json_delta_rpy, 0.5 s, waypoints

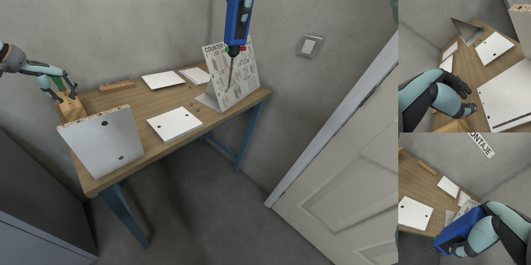R 559 -201 403, 0 0 -100, 100 0 0, 37, tips 12 10 104, 18 60 105, 4 60 105. L 668 255 187, 0 0 -100, -66 75 0, 18, tips 13 -24 105, 20 -55 105, 6 -55 105. Base. Head -14 32. Camera 177 -21 441, 71 -21 -68, -24 -97 5

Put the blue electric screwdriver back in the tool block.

{"right": {"position": {"x": 0.5, "y": -0.4, "z": 0.8}, "grip": 0.27, "thumb": {"thumb_x": 0.4, "thumb_y": 16.0, "thumb_z": -2.0}, "index": {"index_x": -0.5, "index_y": -12.4, "index_z": -3.8}, "middle": {"middle_x": 0.1, "middle_y": -9.0, "middle_z": -3.6}}, "left": {"position": {"x": 1.9, "y": -0.5, "z": 0.0}, "rotation": {"roll": 0.0, "pitch": 0.1, "yaw": 0.0}, "thumb": {"thumb_x": 0.3, "thumb_y": -0.1, "thumb_z": -0.6}, "index": {"index_x": 0.1, "index_y": 0.8, "index_z": -0.5}, "middle": {"middle_x": 0.0, "middle_y": -0.2, "middle_z": 0.1}}, "base": {"forward": 94.2, "left": -84.9, "turn_left": 16.6}}
